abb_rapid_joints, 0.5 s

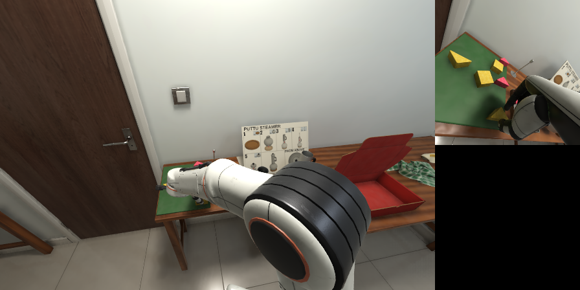R joints -55 17 114 -67 51 73, 468 373 855, 1 -18 -98, 100 6 0, 11, tips 22 43 177, 22 90 179, 9 61 105, -14 57 94, -31 56 84. Torso joints 440. Camera 25 181 1522, 78 21 -59, 26 -97 0
MoveAbsJ [-54.9,16.8,114.5,-66.8,51.4,72.7], vmax, fine, tool0;
g_MoveTo 11.4;
Set_thumb [21.6,43.1,177.2];
Set_index [22.0,90.3,178.6];
Set_middle [9.1,61.4,104.8];
Set_ring [-14.0,57.0,93.8];
Set_little [-30.7,55.5,84.2];
Set_torso [439.9];

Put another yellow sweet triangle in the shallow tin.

MoveAbsJ [-54.8,18.1,114.8,-67.9,50.2,75.0], vmax, fine, tool0;
g_MoveTo 0.0;
Set_thumb [22.2,53.8,174.3];
Set_index [22.9,79.0,175.8];
Set_middle [9.1,61.4,100.9];
Set_ring [-14.0,56.9,89.8];
Set_little [-29.7,56.5,80.2];
